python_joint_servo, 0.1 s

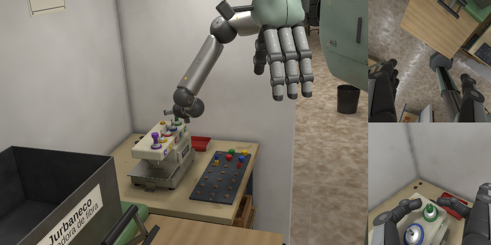R joints 78 43 -131 73 -84 -56 -43, 506 -638 239, 18 -92 -35, -98 -20 0, 27, tips 0 -23 129, 23 100 131, 0 21 131, -23 103 129. L joints -17 140 38 113 -78 47 -128, 442 300 624, 0 0 -100, 0 -100 0, 126, tips 0 76 145, 23 -74 147, 0 -74 147, -23 -74 147. Torso joints 923. Base. Camera 678 895 803, -12 -92 -37, -99 16 -7
right.servo_j([1.358, 0.753, -2.289, 1.283, -1.458, -0.978, -0.745])
right.gripper.move(0.027)
right.move_thumb(0.000, -0.023, 0.129)
right.move_index(0.023, 0.100, 0.131)
right.move_middle(0.000, 0.021, 0.131)
right.move_ring(-0.023, 0.103, 0.129)
left.servo_j([-0.298, 2.437, 0.670, 1.965, -1.367, 0.821, -2.226])
left.gripper.move(0.126)
left.move_thumb(0.000, 0.076, 0.145)
left.move_index(0.023, -0.074, 0.147)
left.move_middle(0.000, -0.074, 0.147)
left.move_ring(-0.023, -0.074, 0.147)
torso.move(0.923)
base.move(0.000, 0.000, 0.000)

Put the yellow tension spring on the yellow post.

right.servo_j([1.533, 0.702, -2.518, 1.393, -1.467, -0.837, -0.635])
right.move_index(0.023, 0.104, 0.127)
right.move_ring(-0.023, 0.102, 0.129)
left.servo_j([-0.296, 2.440, 0.670, 1.961, -1.369, 0.824, -2.230])
torso.move(0.922)
